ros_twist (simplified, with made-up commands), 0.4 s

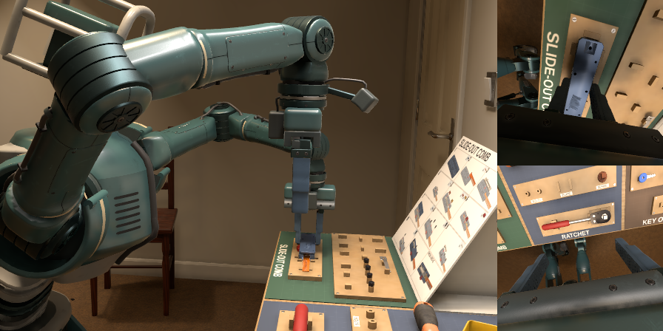R 414 -202 251, 0 0 -100, 0 -100 0, 110. L 443 284 40, 0 1 -100, 100 -4 0, 34. Base. Camera 403 -1007 432, -7 98 -18, 100 8 2

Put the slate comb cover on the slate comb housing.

right_twist: {linear: {x: 0.000, y: 0.000, z: 0.000}, angular: {x: 0.00, y: 0.00, z: 0.00}}
right_gripper: {position: 0.110}
left_twist: {linear: {x: -0.002, y: 0.000, z: -0.008}, angular: {x: 0.00, y: 0.00, z: 0.00}}
left_gripper: {position: 0.001}
cmd_vel: {linear: {x: 0.000, y: 0.000}, angular: {z: 0.000}}
